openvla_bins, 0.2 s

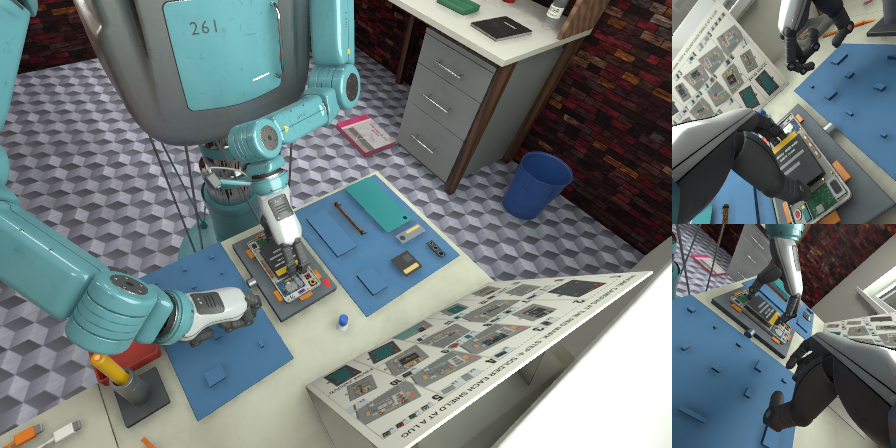R -175 169 598, -9 63 77, 86 -35 38, 25, tips 16 19 106, 17 74 107, 7 44 74. L -104 58 720, -8 62 78, -58 -67 47, 71, tips 15 -2 125, 21 -88 126, 4 -89 125. Base. Camera 641, 9 -63 -77

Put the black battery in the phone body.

128 128 128 128 128 128 66 128 128 128 128 128 128 128 128 128 128 128 129 128 128 128 150 128 128 128 128 128 128 128 128 128 128 128 128
